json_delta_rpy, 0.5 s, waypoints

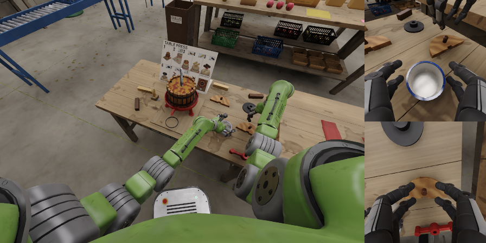R 491 -507 85, 0 0 -100, -63 -77 0, 41, tips 18 -28 147, 18 29 147, -18 29 147, -18 -29 147. L 495 -331 53, 27 -75 -60, -94 -34 0, 96, tips 18 56 146, 18 -56 147, -18 -56 147, -18 56 147. Base. Camera 103 -10 766, 53 -6 -84, -11 -99 0

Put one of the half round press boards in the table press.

{"right": {"thumb": {"thumb_x": 0.0, "thumb_y": 0.0, "thumb_z": 0.1}, "index": {"index_x": 0.0, "index_y": 0.2, "index_z": 0.4}, "middle": {"middle_x": 0.0, "middle_y": 0.2, "middle_z": 0.4}, "ring": {"ring_x": 0.0, "ring_y": -0.2, "ring_z": 0.4}}, "left": {"position": {"x": 0.0, "y": 0.2, "z": -1.0}, "grip": 0.52, "thumb": {"thumb_x": 0.0, "thumb_y": -14.2, "thumb_z": 0.0}, "index": {"index_x": 0.0, "index_y": 15.0, "index_z": 0.0}, "middle": {"middle_x": 0.0, "middle_y": 15.0, "middle_z": 0.0}, "ring": {"ring_x": 0.0, "ring_y": -15.0, "ring_z": 0.0}}, "base": {"forward": 0.1, "left": 0.1, "turn_left": 0.0}}
